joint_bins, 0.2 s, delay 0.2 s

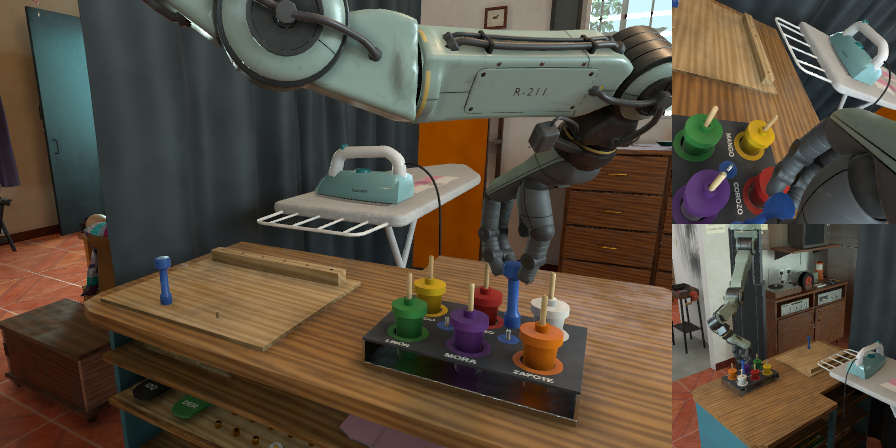R joints 17 48 43 36 -96 -98, 713 -66 152, 0 0 -100, 11 99 0, 18, tips 19 36 148, 31 73 150, 8 73 149, -14 51 68. Torso joints 710. Base. Camera 251 -484 349, 42 87 -23, 90 -44 -1

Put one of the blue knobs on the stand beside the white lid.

129 130 122 129 129 126 8 128 128 128 128 128 128 128 128 128 128 128 128 128 128 128 128
